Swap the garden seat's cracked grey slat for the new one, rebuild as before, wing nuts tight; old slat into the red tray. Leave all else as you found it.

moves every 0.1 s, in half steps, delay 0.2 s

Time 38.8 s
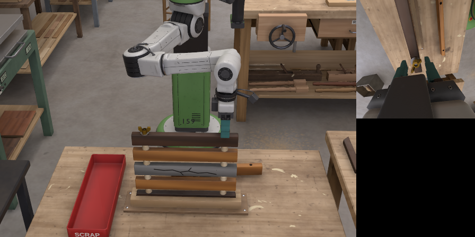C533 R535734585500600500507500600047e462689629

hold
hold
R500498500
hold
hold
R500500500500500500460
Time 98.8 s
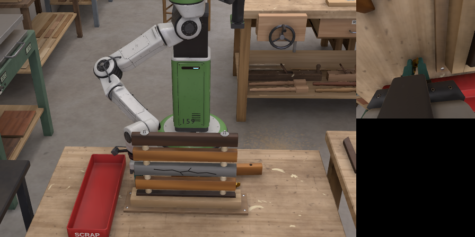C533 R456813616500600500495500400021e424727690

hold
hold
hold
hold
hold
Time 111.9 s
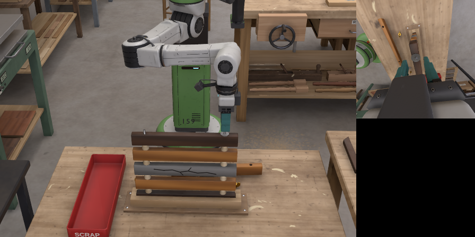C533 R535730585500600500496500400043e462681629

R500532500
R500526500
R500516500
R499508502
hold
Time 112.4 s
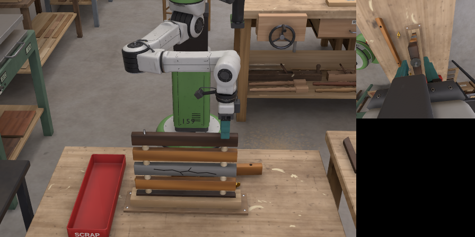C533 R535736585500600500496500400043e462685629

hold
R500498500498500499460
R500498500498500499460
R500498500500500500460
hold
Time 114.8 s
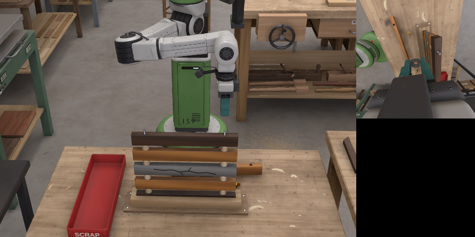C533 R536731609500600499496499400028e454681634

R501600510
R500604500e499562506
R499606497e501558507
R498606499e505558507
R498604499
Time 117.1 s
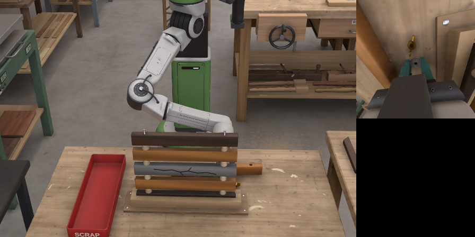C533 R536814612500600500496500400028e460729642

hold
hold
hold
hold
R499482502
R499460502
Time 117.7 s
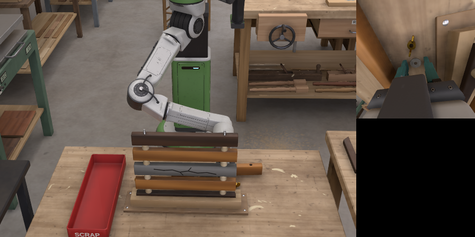C533 R536814612500600500496500400043e460729642

R498430499e483462490
R496408500e477448487
R484396500e470442492
R473394503e463442500
R468394505e459436504
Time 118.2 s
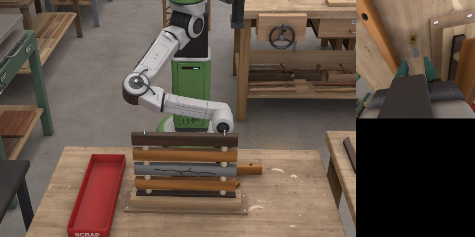C533 R534794612500600500496500400043e455718640

R463396504e458434508
R461396503e461436512
R460396505e461436517
R460398505e464436519
R461398503e469432519
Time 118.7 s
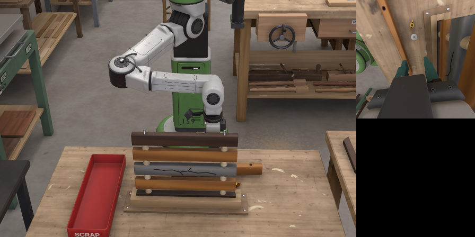C533 R524766613500600499496499400043e444701643

R461396503e472432521
R461396503e473434524
R459400491
R458408474
R456426447
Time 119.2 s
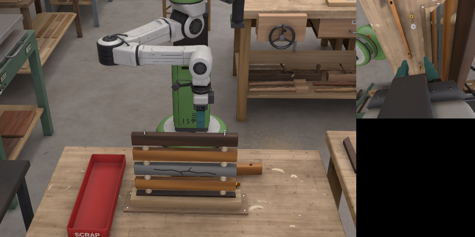C533 R512735612500600499496499400043e436683650

R455448426e502470501
R461474411e515482486
R469498409
R479528428
R487554454
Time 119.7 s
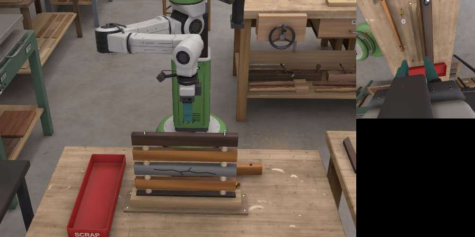C533 R503726593500600500496500400043e437677648

R494574478
R498582492e498542499
R500564500
R499540502
R500520500
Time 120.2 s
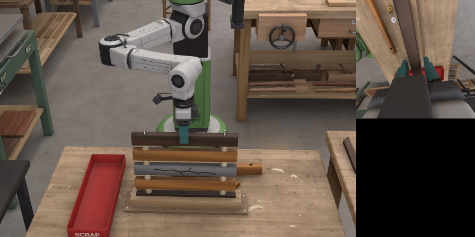C533 R501745587500600500496500400043e439687646

R500506500
hold
R502498501500500500460
R500498500500500500460
R500498500500500500460
hold
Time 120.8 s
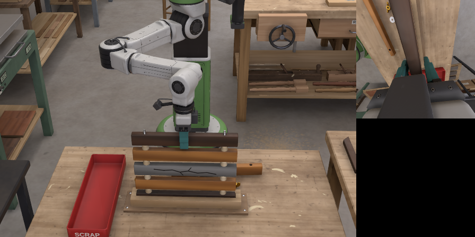C533 R501746587500600500496500400043e439689646

hold
R500500500500502500462
hold
hold
hold
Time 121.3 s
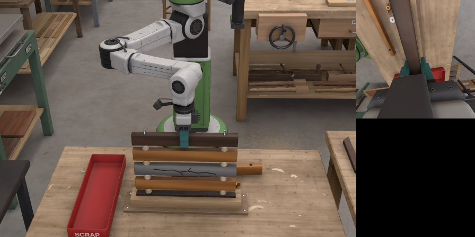C533 R501746587500600500495500400028e439689646

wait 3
R499482502
R499460502
R500430500
R504408500e503444499
R515410502500502500500e511444493
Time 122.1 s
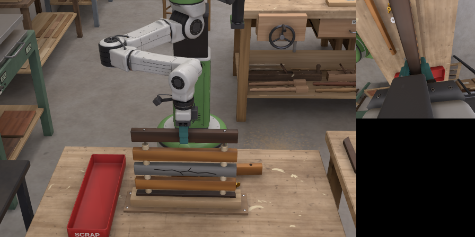C533 R501738587500600500495500400028e439685646

R531428502500508500500e520456486
R555458501500520500500e534468473
R577478502500530500500
R588492504500536500500
R589496505500536500500
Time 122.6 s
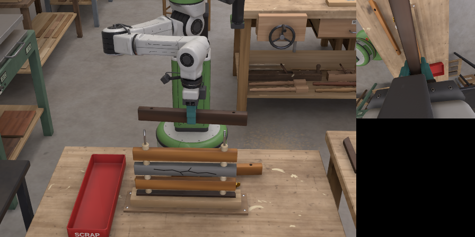C533 R515722587500600500478500403028e446674641

R589498505500536500500e559488460
R590498503500538500500e559484465
R590498503498538499500e564486465
R589498505498538499500e564490468
R589498505500538500500e567488471
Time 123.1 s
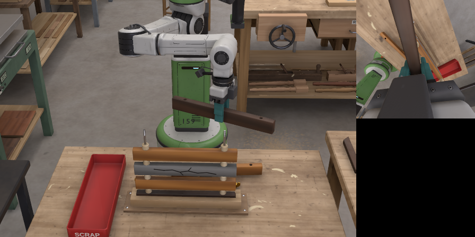C533 R537722588500600500448499415028e462670630

R589498505500536500500
R589498505500536500500
R588500504500538500500
R586510503498538499500e575500481
R585522505498538499500e573504484
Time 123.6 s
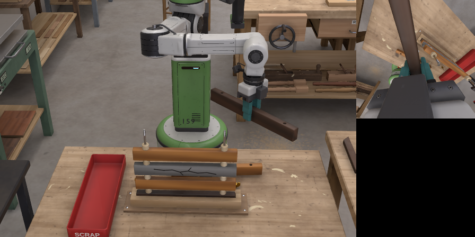C533 R564723590499600500419499442028e483669623

R576542504499534497500e565514487
R565562503501530498500
R545584502500526500500
R527600501500522500500
R509606500498522499500e510560494
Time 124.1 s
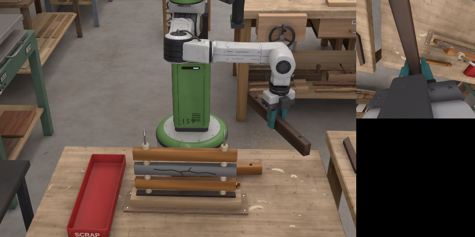C533 R581740591499600500405499468028e500675620

R502608501498524499500e504554498
R499608502500522500500e507558499
R499610502501522498500e506562501
R500604500499522497500
R498606499498522499500
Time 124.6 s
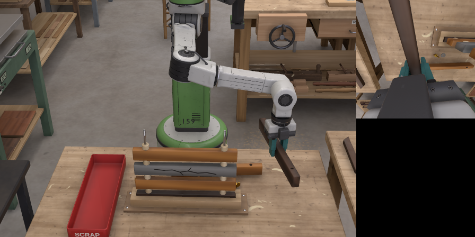C533 R582770591500600500401500489028e502692619

R499610502500522500500e516566509
R499606502500518500500e519562511
R500604500500510500500e522562515
R498602499e522562517
R500586500e521548516
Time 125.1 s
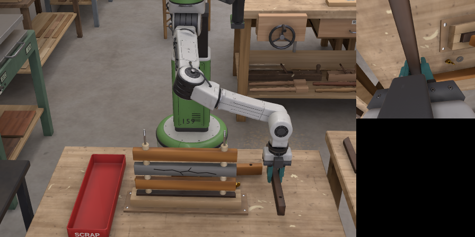C533 R582800590499600500400499505028e507709622

R499564502e518536513
R500540500e511522509
R500522500
hold
hold
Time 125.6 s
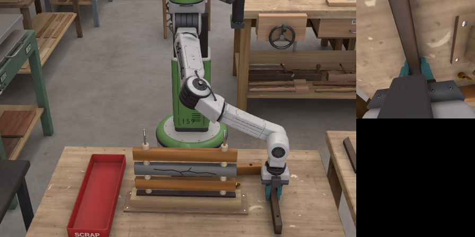C533 R581813590500600500400500505028e511719625

hold
R500500500500500500515
hold
hold
hold
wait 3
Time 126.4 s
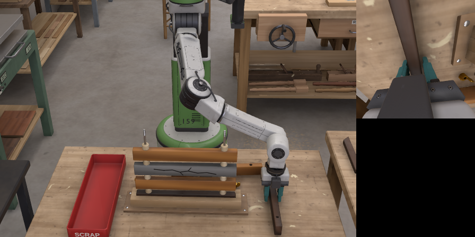C533 R582813591500600500400500504043e511719625

hold
R500482500
R500462500
R498434499
R497414501500498500500e475450483
R496408500500488500500e475442483
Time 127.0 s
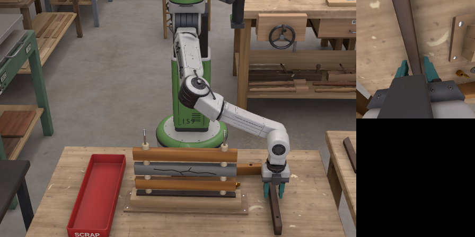C533 R581805590500600500400500504043e509715624

R494412499500478500500e478442485
R491416500502470501500e479444488
R489416499500464500500e481444489
R488416498500462500500
R489416496500464500500
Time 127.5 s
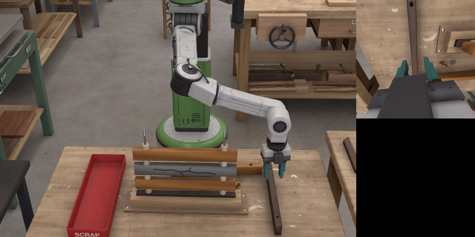C533 R580782590500600499402500483043e502699620

R490418497502464501500
R489418499502462501500
R488418498500462500500e485448498
R488418498500464500500
R489416499500464500500
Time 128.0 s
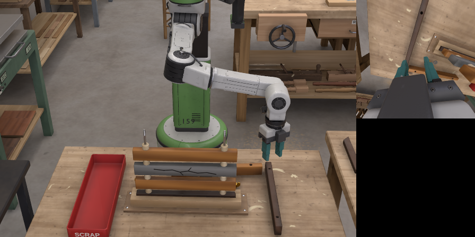C533 R576759589500600499414500449043e497686619

R488418498500464500500e489456503
R481418496500464500500e485452505
R474422497502462501500e480458507
R464426495502462501500e472462509
R455434495500464500500e461466512
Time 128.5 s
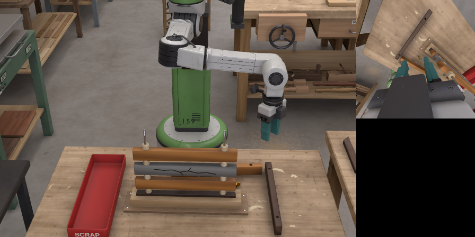C533 R571735588500600500439500421043e492674621

R441444494500464500500e450474515
R431454495500464500500e444480517
R425468494500462500500e441486519
R421480494500462500500
R418492495500464500500
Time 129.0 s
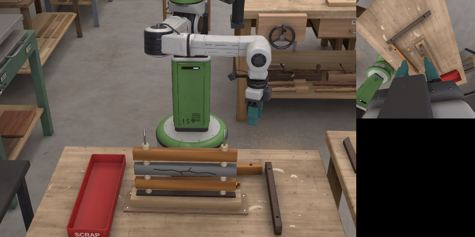C533 R553722587501600500470500404043e478667625

R420504496499466502500
R431524495501472503500
R449542496502480501500e465524512
R471570498e475538507
R488590500e489550499
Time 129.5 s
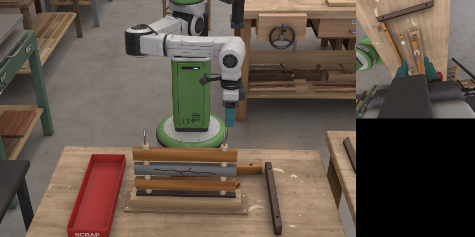C533 R536727585500600500494500400043e463671630

R500594500e498548496
R502584501
R502560501
R500536500
R500516500
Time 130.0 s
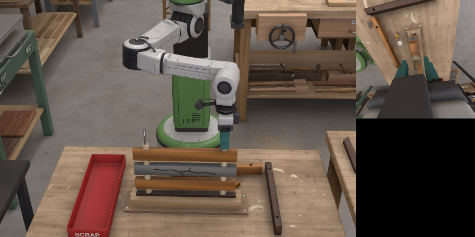C533 R535750585500600500495500400043e461684630

R500506500
hold
R500498500498500499460
R500498500498500499460
R499498502500500500460
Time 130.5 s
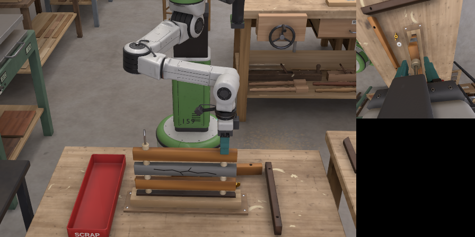C533 R535751585500600499495499400043e461685630

hold
R500498500500500500464
hold
hold
hold
